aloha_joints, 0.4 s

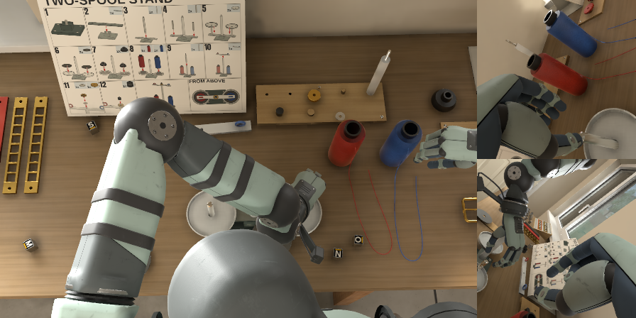R joints 131 92 47 111 45 -48 -129, 381 -284 1072, 8 42 -90, 19 88 43, 7, tips 13 25 104, 13 53 106, 6 36 62, -9 33 55. L joints 96 -8 58 113 49 48 -16, 368 -101 910, 11 0 -99, -78 62 -9, 30, tips 13 -18 104, 18 -61 105, 3 -61 105, -10 -61 102. Torso joints 826. Base. Camera 77 30 1935, 35 0 -94, -3 -100 -1
[1.681, -0.136, 1.004, 1.964, 0.863, 0.838, -0.281, 0.37, 0.013, -0.018, 0.104, 0.018, -0.061, 0.105, 0.003, -0.061, 0.105, -0.010, -0.061, 0.102, 2.280, 1.600, 0.823, 1.934, 0.786, -0.830, -2.247, 0.09, 0.013, 0.025, 0.104, 0.013, 0.053, 0.106, 0.006, 0.036, 0.062, -0.009, 0.033, 0.055, 0.826, 0.000, 0.000, 0.000]

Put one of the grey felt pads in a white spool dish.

[1.744, -0.181, 0.818, 2.028, 0.484, 0.969, -0.659, 0.80, 0.013, 0.001, 0.105, 0.018, -0.079, 0.106, 0.003, -0.079, 0.105, -0.010, -0.080, 0.102, 2.280, 1.600, 0.823, 1.934, 0.786, -0.830, -2.248, 0.10, 0.013, 0.025, 0.104, 0.013, 0.053, 0.106, 0.005, 0.037, 0.061, -0.009, 0.033, 0.055, 0.826, 0.000, 0.000, 0.000]
